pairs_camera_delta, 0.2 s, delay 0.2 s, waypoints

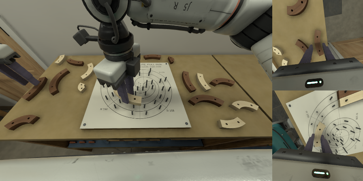R -30 20 333, 5 62 78, 44 -72 54, 29. L -494 -39 421, 0 60 80, -100 -2 2, 44. Base. Head -2 53. Camera 366, 0 -60 -80

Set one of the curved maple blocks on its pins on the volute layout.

R: position x=-4 y=+6 z=+2 rotation rx=-0.1 ry=-2.6 rz=-3.3 grip=-12 | L: position x=+0 y=+0 z=+0 rotation rx=+0.1 ry=-0.1 rz=+0.2 | base forward=+0 left=+0 turn_left=+0.0 | head pan=-0.6 tilt=-0.4
